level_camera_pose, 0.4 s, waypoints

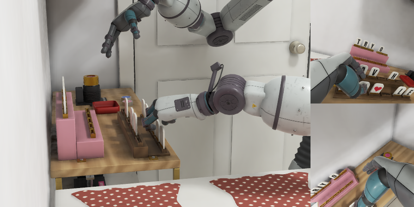R -119 221 1691, -10 65 -75, -77 43 47, 119, tips 21 -14 152, 30 130 154, 6 130 155. L 8 403 1366, -32 60 73, 94 7 35, 19, tips 21 -38 153, 30 -77 155, 5 -78 154. Base. Camera 482, 0 25 97, 100 1 0
R470555673490565425423543547119t500500500i500500500m500500500 L502601591468560573594507535019t500500500i500500500m500500500 B500500500

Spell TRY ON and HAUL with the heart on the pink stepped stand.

L502603593468560573593507535015t500497499i500503499m500501500
